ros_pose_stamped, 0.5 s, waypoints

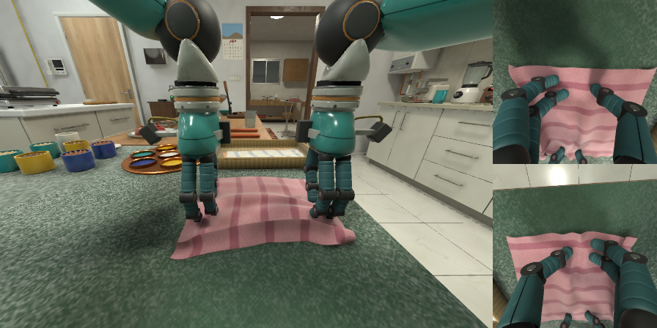R 434 -121 18, 2 0 -100, -100 0 -2, 24, tips 0 -12 147, 12 31 147, -12 29 147. L 428 64 17, 0 -1 -100, 100 0 0, 38, tips 0 31 146, 12 -31 146, -12 -16 146. Base. Head 0 22. Camera 189 0 181, 93 0 -37, 0 -100 0
right_pose: {position: {x: 0.4342, y: -0.1206, z: 0.0182}, orientation: {x: -0.708, y: 0.706, z: -0.008, w: 0.006}}
right_gripper: {position: 0.0242}
right_thumb: {thumb_x: 0.0000, thumb_y: -0.0116, thumb_z: 0.1468}
right_index: {index_x: 0.0115, index_y: 0.0308, index_z: 0.1470}
right_middle: {middle_x: -0.0115, middle_y: 0.0287, middle_z: 0.1470}
left_pose: {position: {x: 0.4281, y: 0.0641, z: 0.0170}, orientation: {x: 0.709, y: 0.706, z: -0.003, w: 0.002}}
left_gripper: {position: 0.0377}
left_thumb: {thumb_x: 0.0000, thumb_y: 0.0313, thumb_z: 0.1457}
left_index: {index_x: 0.0115, index_y: -0.0309, index_z: 0.1464}
left_middle: {middle_x: -0.0115, middle_y: -0.0161, middle_z: 0.1463}
base: {forward: 0.0000, left: 0.0000, turn_left: 0.000}
head: {pan: -0.002, tilt: 0.385}

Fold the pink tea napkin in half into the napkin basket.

right_pose: {position: {x: 0.4332, y: -0.1216, z: 0.0136}, orientation: {x: -0.709, y: 0.706, z: -0.007, w: 0.005}}
right_gripper: {position: 0.0000}
right_thumb: {thumb_x: 0.0000, thumb_y: 0.0222, thumb_z: 0.1266}
right_index: {index_x: 0.0115, index_y: -0.0012, index_z: 0.1364}
right_middle: {middle_x: -0.0115, middle_y: -0.0020, middle_z: 0.1365}
left_pose: {position: {x: 0.4283, y: 0.0636, z: 0.0119}, orientation: {x: 0.708, y: 0.706, z: -0.004, w: 0.004}}
left_gripper: {position: 0.0342}
left_thumb: {thumb_x: 0.0000, thumb_y: 0.0307, thumb_z: 0.1457}
left_index: {index_x: 0.0115, index_y: -0.0306, index_z: 0.1473}
left_middle: {middle_x: -0.0115, middle_y: -0.0087, middle_z: 0.1463}
base: {forward: -0.0001, left: 0.0000, turn_left: 0.000}
head: {pan: 0.000, tilt: 0.383}
